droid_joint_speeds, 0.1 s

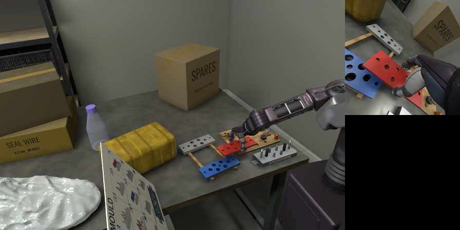R joints 112 23 -115 111 63 -60 87, 508 15 71, 0 1 -100, 97 22 1, 52, tips 12 7 105, 20 71 106, 6 72 105, -8 35 48, -18 35 42. Torso joints 480. Base. Camera -256 405 741, 84 -14 -52, -20 -98 -7

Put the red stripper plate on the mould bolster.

[0.23, 0.75, -0.10, 0.51, 0.04, -0.04, -0.22, 0.54, 0.000, 0.000, 0.000, 0.000, 0.000, 0.000, 0.000, 0.000, 0.000, -0.009, 0.009, -0.009, 0.000, 0.000, 0.000, 0.004, 0.000, 0.000, 0.00]
